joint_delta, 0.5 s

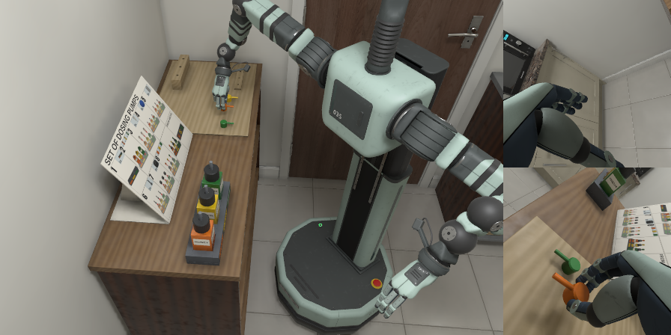R joints 146 62 -71 92 -58 -31 -96, 222 -538 64, 0 0 -100, 77 64 0, 18, tips 13 24 104, 20 55 105, 4 55 105, -8 36 47. L joints 128 112 76 132 80 8 -73, 340 417 193, 1 1 -100, -100 5 -1, 81, tips 13 10 103, 18 -89 104, 3 -89 105, -11 -90 102. Torso joints 776. Base. Camera 849 584 1067, -38 -57 -73, -83 56 0

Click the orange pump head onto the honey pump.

R478355652632591554521485t501519494i498490497m500489496r500500500 L499502498500498501498500 T501 B500500500
